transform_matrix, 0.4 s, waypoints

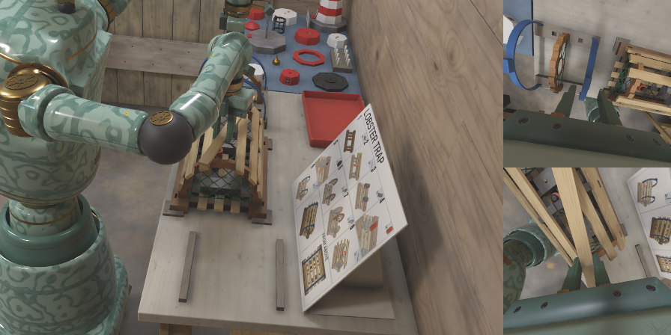R 476 -94 199, 0 1 -100, 96 -29 -1, 21. L 479 271 220, 0 0 -100, 0 -100 0, 40. Base. Camera 506 -1212 956, 3 80 -60, 100 3 9
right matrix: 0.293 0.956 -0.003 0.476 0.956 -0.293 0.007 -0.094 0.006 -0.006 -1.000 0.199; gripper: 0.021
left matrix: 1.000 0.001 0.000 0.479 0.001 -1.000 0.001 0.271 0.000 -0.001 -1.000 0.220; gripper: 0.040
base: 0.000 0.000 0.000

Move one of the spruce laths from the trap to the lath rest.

right matrix: 0.713 0.701 -0.006 0.467 0.701 -0.713 0.006 -0.205 0.000 -0.008 -1.000 0.192; gripper: 0.000
left matrix: 1.000 0.001 0.001 0.478 0.001 -1.000 0.002 0.271 0.001 -0.002 -1.000 0.220
